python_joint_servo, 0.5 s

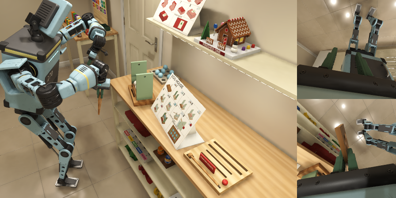R joints 113 46 -88 101 106 -95 -38, 454 -215 218, -14 11 -98, -99 -7 13, 9. L joints 133 44 -113 120 132 -91 69, 293 194 228, -50 4 -87, 0 -100 -4, 48. Torso joints 479. Base. Camera 749 -1335 999, 0 81 -58, 100 1 1
right.servo_j([1.968, 0.802, -1.540, 1.755, 1.845, -1.657, -0.660])
right.gripper.move(0.009)
left.servo_j([2.317, 0.760, -1.966, 2.088, 2.306, -1.581, 1.197])
left.gripper.move(0.048)
torso.move(0.479)
base.move(0.000, 0.000, 0.000)

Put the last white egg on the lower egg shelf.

right.servo_j([1.967, 0.801, -1.540, 1.749, 1.846, -1.658, -0.665])
right.gripper.move(0.000)
left.servo_j([2.316, 0.757, -1.966, 2.083, 2.307, -1.582, 1.195])
base.move(0.002, 0.000, -0.001)
